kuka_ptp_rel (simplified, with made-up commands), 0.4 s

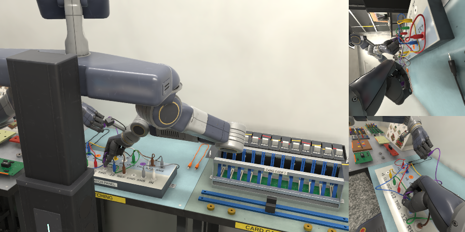R joints 38 58 -114 121 36 -48 67, 266 70 74, -34 35 -87, 77 64 -5, 0, tips 15 38 124, 17 57 125, 7 45 63, -10 43 56, -22 42 51. L joints 65 58 -84 77 118 -84 -154, 470 182 100, 49 -62 -61, 79 62 0, 0, tips 18 -38 106, 20 -51 108, 6 -45 63, -10 -42 56, -22 -42 51. Torso joints 560. Base. Camera -829 -551 787, 88 28 -39, 31 -95 1

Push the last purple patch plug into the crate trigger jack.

R: PTP_REL {A1 0.07, A2 -0.25, A3 -0.31, A4 -0.32, A5 -0.27, A6 0.28, A7 -0.10}
L: PTP_REL {A1 -0.16, A2 -0.04, A3 0.02, A4 -0.19, A5 -0.02, A6 0.03, A7 -0.07}
L: SET_thumb({thumb_x 1.2, thumb_y 0.1, thumb_z 1.0})
L: SET_index({index_x 0.3, index_y 1.0, index_z -0.9})
L: SET_ring({ring_x 0.5, ring_y -1.5, ring_z -1.7})
